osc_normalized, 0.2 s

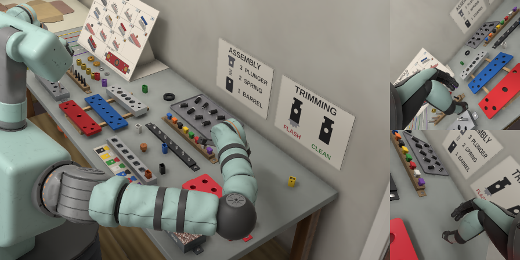R 586 -260 71, 0 0 -100, 98 18 0, 35, tips 13 16 104, 18 63 105, 4 63 105. L 452 414 194, 0 0 -100, -98 17 0, 38, tips 13 -14 104, 18 -64 105, 4 -65 105. Base. Camera -229 -843 934, 59 55 -60, 69 -72 3

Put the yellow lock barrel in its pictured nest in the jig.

[0.193, -0.208, -0.002, -0.005, 0.010, 0.098, 0.12, 0.000, 0.000, 0.000, 0.000, 0.000, 0.000, 0.000, 0.000, 0.000, 0.000, 0.000, 0.000, 0.000, 0.000, 0.000, 0.05, 0.000, 0.000, 0.000, 0.000, 0.000, 0.000, 0.000, 0.000, 0.000, 0.000, 0.000, 0.000]
